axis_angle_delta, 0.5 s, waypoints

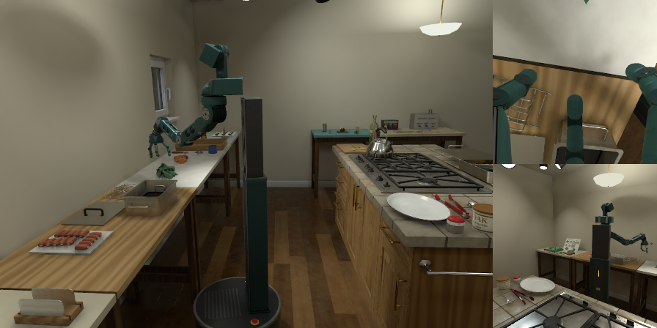R 460 -487 213, -2 -3 -100, -84 54 1, 79, tips 0 -62 156, 66 38 153, 5 -3 141. Base. Camera 114 1749 685, -11 -96 -24, -99 12 -3

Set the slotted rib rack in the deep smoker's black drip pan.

position: 0.0 0.0 0.1; rotation: 0.47 -0.43 -0.77 3.2; thumb: 0.0 0.0 0.0; index: -0.1 0.0 0.0; middle: 0.0 0.0 0.0
base: 0.0 0.0 0.0
